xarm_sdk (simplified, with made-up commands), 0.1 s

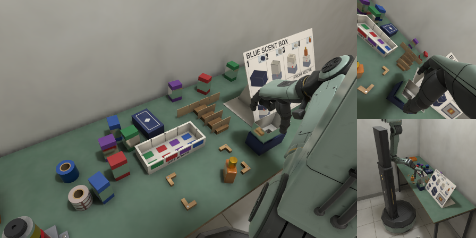R 244 -248 156, -1 -17 -99, 98 -17 2, 68, tips 20 -4 149, 19 114 150, 8 53 90, -14 48 80. Base. Camera 85 312 631, 51 -51 -70, -70 -72 2
arm.set_servo_cartesian([243.6, -248.1, 155.6, 178.9, 9.8, 79.8])
arm.set_gripper_position(501)
arm.move_thumb(19.7, -3.8, 148.6)
arm.move_index(19.4, 113.8, 150.1)
arm.move_middle(7.6, 52.6, 89.6)
arm.move_ring(-13.6, 48.3, 80.2)
base.move(0.0, 0.0, 0.0)

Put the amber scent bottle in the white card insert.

arm.set_servo_cartesian([242.0, -205.6, 152.3, 178.9, 4.4, 76.3])
arm.set_gripper_position(402)
arm.move_thumb(19.7, 7.2, 148.6)
arm.move_index(19.4, 103.8, 150.0)
arm.move_middle(7.6, 52.6, 89.5)
arm.move_ring(-13.3, 48.0, 80.2)
base.move(0.1, 0.0, 0.0)
